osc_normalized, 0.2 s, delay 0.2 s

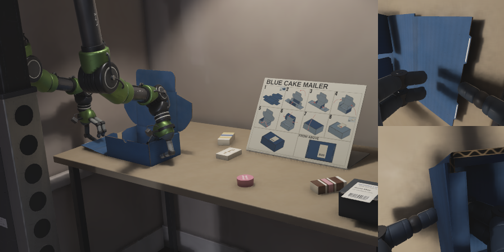R 394 -173 800, -9 22 -97, 7 97 21, 4, tips 0 -11 127, 12 10 129, -12 10 129. L 444 229 806, -2 -56 -83, 4 83 -56, 38, tips 0 30 130, 12 -25 131, -12 -25 131. Base. Camera -941 -1448 1423, 74 62 -26, 62 -78 -7

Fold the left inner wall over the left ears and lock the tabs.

[0.000, 0.000, 0.000, 0.000, 0.000, 0.000, 1.00, 0.000, 0.000, 0.000, 0.000, 0.000, 0.000, 0.000, 0.000, 0.000, -0.005, -0.062, 0.108, 0.000, 0.000, 0.000, 0.65, 0.000, -0.010, -0.004, 0.000, 0.000, 0.000, 0.000, 0.000, 0.000, 0.000, 0.000, 0.000]
